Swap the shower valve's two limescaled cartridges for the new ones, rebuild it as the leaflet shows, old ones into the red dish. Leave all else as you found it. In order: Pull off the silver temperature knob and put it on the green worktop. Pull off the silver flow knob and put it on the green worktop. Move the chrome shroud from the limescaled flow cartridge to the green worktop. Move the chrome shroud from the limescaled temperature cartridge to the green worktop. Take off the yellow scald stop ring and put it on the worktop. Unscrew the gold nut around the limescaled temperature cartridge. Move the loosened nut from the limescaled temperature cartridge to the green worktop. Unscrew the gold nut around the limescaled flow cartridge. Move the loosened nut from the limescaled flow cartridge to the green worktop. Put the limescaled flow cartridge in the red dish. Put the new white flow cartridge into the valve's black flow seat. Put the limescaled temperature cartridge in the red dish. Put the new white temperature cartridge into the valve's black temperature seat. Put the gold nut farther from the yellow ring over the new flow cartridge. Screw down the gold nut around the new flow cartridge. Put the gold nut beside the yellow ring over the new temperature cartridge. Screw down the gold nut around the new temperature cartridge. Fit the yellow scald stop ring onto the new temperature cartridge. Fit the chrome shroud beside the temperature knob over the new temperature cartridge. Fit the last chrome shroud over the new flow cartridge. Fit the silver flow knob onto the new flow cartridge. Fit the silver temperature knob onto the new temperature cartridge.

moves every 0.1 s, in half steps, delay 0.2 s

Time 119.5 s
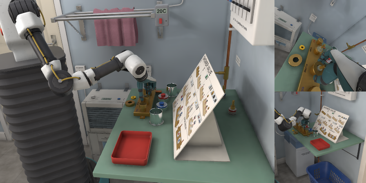C525 R500633515500600500544500590047t515514625i524576626m506577625r490540566l479539560e415591472

R498496501499484498500t501520496i499489498m500488497r500500497l501500497
R498496501500468500500i499488498m499487497r500500497
R498496501500448500500i499489498r500500497l501501497
R498496501500430500500m500488497r500500497
R496496502500422500500t494520496i499488498r500500497l500500498
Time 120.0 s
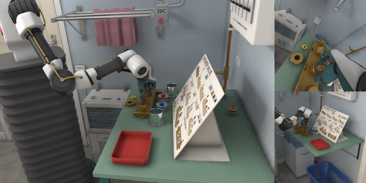C525 R500633515500600500534500594044t517516624i524575625m506575625r490540563l479539557e417590472

R498496501500424500500t491520496m501490497r500501497l500500498
R496496500499448503500t490519496l500500498
R496494500500476500500
Rt488520496r500501498l500501498
hold
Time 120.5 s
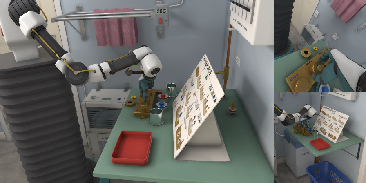C525 R499633515500600500477500597043t522516624i523575625m505574625r490541558l479540553e430586483

Rt487520496
Ri500489498r499501499l500501499
R501496502
R501490502t487520495m502489497r499501499
R501482502
R501458502
R501422502
